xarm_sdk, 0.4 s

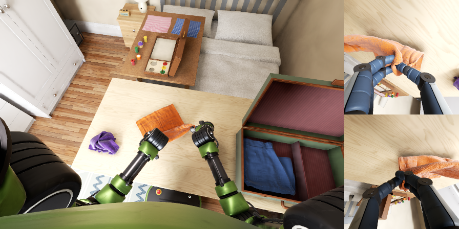R 478 -69 167, 36 33 -87, -63 78 3, 0, tips 0 -7 144, 12 -4 145, -12 5 147. L 376 145 161, 43 -8 -90, -45 84 -29, 0, tips 0 -4 141, 12 -20 145, -12 -20 145. Base. Head 8 62. Camera 96 9 1032, 46 7 -88, 14 -99 0
right.set_servo_cartesian([478.3, -69.0, 166.5, 177.8, 29.1, -141.9])
right.set_gripper_position(0)
right.move_thumb(0.0, -6.6, 144.2)
right.move_index(11.5, -3.9, 144.7)
right.move_middle(-11.5, 4.7, 147.0)
left.set_servo_cartesian([376.2, 145.1, 160.5, -162.2, 19.1, -145.9])
left.set_gripper_position(0)
left.move_thumb(0.0, -4.4, 141.1)
left.move_index(11.5, -20.5, 145.5)
left.move_middle(-11.5, -19.6, 145.0)
base.move(0.0, 0.0, 0.0)
head.move(8.1, 62.0)

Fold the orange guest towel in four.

right.set_servo_cartesian([437.4, -89.5, 127.6, 176.7, 25.7, -142.0])
right.move_thumb(0.0, 19.6, 127.3)
right.move_index(11.5, -22.4, 132.6)
right.move_middle(-11.5, -19.1, 133.7)
left.set_servo_cartesian([334.7, 125.4, 122.6, -164.7, 15.6, -147.1])
left.move_thumb(0.0, -22.7, 128.7)
left.move_index(11.5, -1.2, 138.1)
left.move_middle(-11.5, -2.1, 138.8)
base.move(0.0, -0.1, 0.0)
